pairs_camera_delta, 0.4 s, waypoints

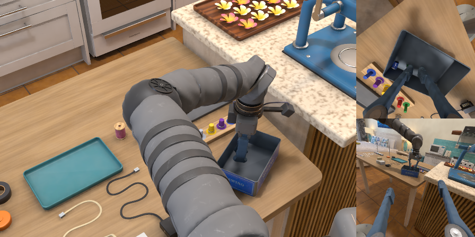R 553 116 1007, -87 -16 46, 36 -85 38, 124. L 160 89 1214, -2 71 70, -18 69 -71, 14. Camera 935, -2 -73 -69

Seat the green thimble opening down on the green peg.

R: position x=+0 y=+0 z=+0 | L: position x=+24 y=+6 z=+0 rotation rx=-0.1 ry=-0.1 rz=+0.0 grip=+2
